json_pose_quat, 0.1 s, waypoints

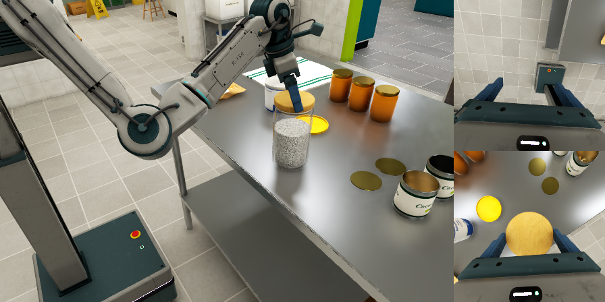R 578 -549 1100, 26 -16 -95, -52 -86 0, 97. L 450 379 1252, 0 0 -100, 0 -100 0, 110. Camera 65 -1079 1459, 41 70 -58, 84 -54 -5
{"right": {"position": [0.578, -0.549, 1.100], "rotation": [0.042, 0.952, -0.264, 0.151], "gripper": 0.097}, "left": {"position": [0.450, 0.379, 1.252], "rotation": [0.001, -1.000, 0.000, 0.000], "gripper": 0.110}}

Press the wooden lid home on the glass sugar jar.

{"right": {"position": [0.579, -0.549, 1.085], "gripper": 0.087}, "left": {"position": [0.451, 0.377, 1.252]}}
